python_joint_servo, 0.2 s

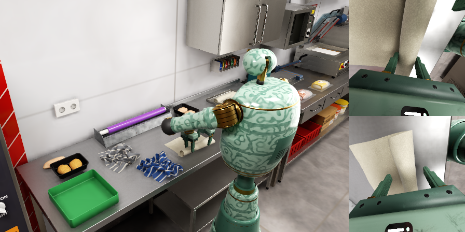R joints 48 18 -80 98 77 -108 20, 372 -35 57, 13 0 -99, -99 -2 -13, 84. L joints 63 23 -97 89 96 -89 7, 378 85 35, -11 -1 -99, -99 -1 11, 43. Torso joints 549. Base. Camera -668 1193 1105, 64 -59 -48, -67 -74 3
right.servo_j([0.843, 0.315, -1.393, 1.719, 1.345, -1.890, 0.349])
right.gripper.move(0.084)
left.servo_j([1.105, 0.400, -1.690, 1.551, 1.679, -1.548, 0.116])
left.gripper.move(0.043)
torso.move(0.549)
base.move(0.000, 0.000, 0.000)

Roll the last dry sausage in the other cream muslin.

right.servo_j([0.810, 0.340, -1.435, 1.808, 1.156, -1.868, 0.415])
left.servo_j([1.111, 0.350, -1.672, 1.410, 1.859, -1.615, 0.017])
left.gripper.move(0.040)
